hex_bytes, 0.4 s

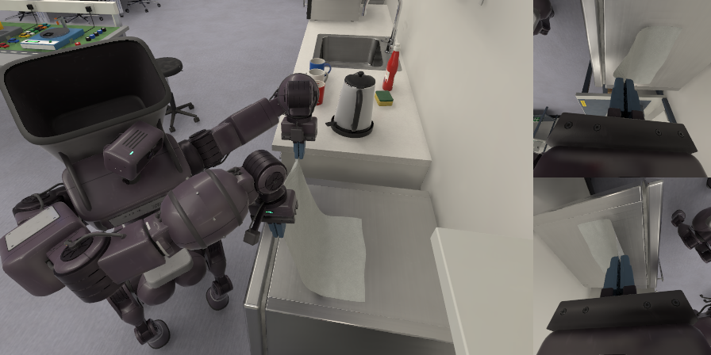R 15 585 459, 17 99 -2, -96 17 22, 2. L 84 587 738, 4 98 -21, 97 -9 -23, 2. Camera 1706, -2 68 73, 100 2 0

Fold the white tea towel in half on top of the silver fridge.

8417142E59B77E87FAFEE6AC89430375E62185BFCF
